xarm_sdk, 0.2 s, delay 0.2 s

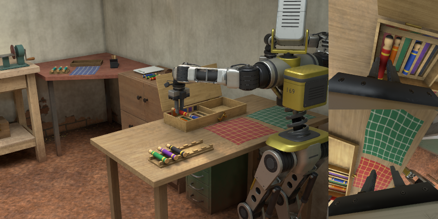R 358 -199 242, 0 0 -100, -77 -64 0, 40. L 568 246 90, 0 0 -100, 10 -99 0, 20. Base. Camera -1274 1376 833, 83 -46 -32, -50 -87 -4
right.set_servo_cartesian([357.6, -199.4, 241.5, 179.9, -0.2, -50.2])
right.set_gripper_position(309)
left.set_servo_cartesian([568.3, 246.0, 90.2, -179.7, 0.0, 5.8])
left.set_gripper_position(155)
base.move(0.0, 0.0, 0.0)

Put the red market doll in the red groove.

right.set_servo_cartesian([357.4, -199.5, 241.5, 179.9, -0.2, -50.2])
left.set_servo_cartesian([568.4, 247.2, 42.4, -180.2, 0.1, 6.3])
left.set_gripper_position(79)
base.move(-0.2, 0.0, 0.0)
